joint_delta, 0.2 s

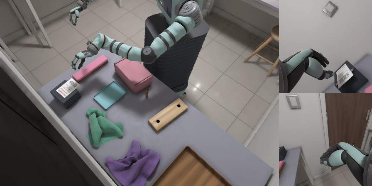R joints 46 44 -23 90 65 -55 83, 655 -180 160, 24 74 -63, 95 -31 0, 0, tips 13 37 105, 18 45 106, 3 42 106. L joints 70 33 -61 75 18 -96 120, 720 188 163, 59 32 -74, -66 -35 -67, 22, tips 12 -22 105, 18 -57 105, 3 -57 106. Torso joints 221. Base. Camera 660 919 988, -21 -47 -86, -93 37 3

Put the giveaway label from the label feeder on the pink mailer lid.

R500500500500500500500500t500504499i500498499m500499499 L490491486478468518518501t500500500i500500500m500500500 B500500500
